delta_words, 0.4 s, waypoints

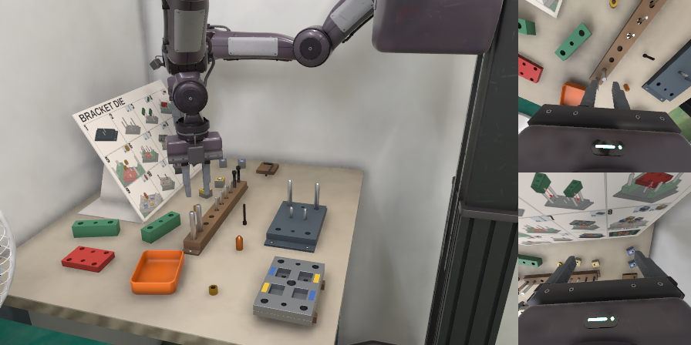R -212 343 1215, 0 100 0, 28 0 96, 110. L -138 402 846, 0 100 0, 97 0 24, 28. Camera 531, 0 39 92, 100 1 0

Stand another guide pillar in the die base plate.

R right 0 tipaway 0 L down 42 tipaway 0
